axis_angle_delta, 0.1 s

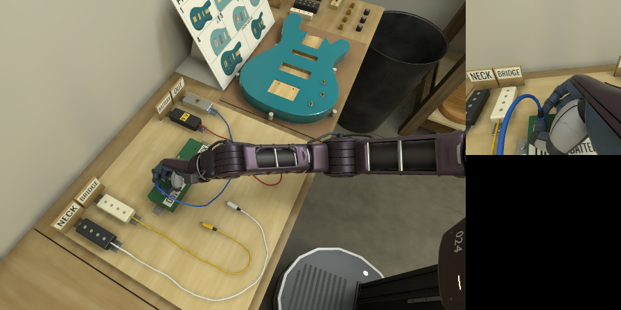R 666 18 57, 33 63 -71, 89 -46 0, 2, tips 15 28 90, 16 48 91, 5 38 53, -9 36 47, -18 35 43. Base. Camera 414 196 656, 18 -48 -86, -93 -38 1

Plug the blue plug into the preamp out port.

position: -0.1 -0.1 -0.5; rotation: 0.57 -0.80 -0.20 0.1; gripper: 0.0; thumb: 0.0 0.8 -0.3; index: 0.1 -0.8 -0.4; middle: 0.0 0.0 0.0; ring: 0.0 0.1 0.0; little: 0.1 -0.1 0.1
